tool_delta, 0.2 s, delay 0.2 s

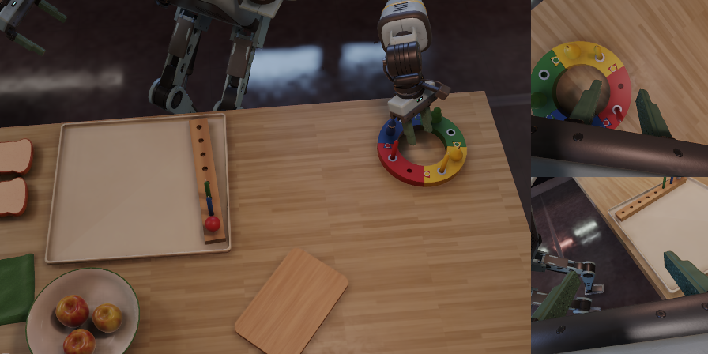R -572 1220 1213, 79 56 -25, -29 -2 -96, 110. L 337 1304 947, 28 91 -32, -76 0 -65, 46. Base. Camera 1464, -2 84 54, 100 2 0

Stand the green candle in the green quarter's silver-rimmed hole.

R500500500 L452591477492499516500 B500500500
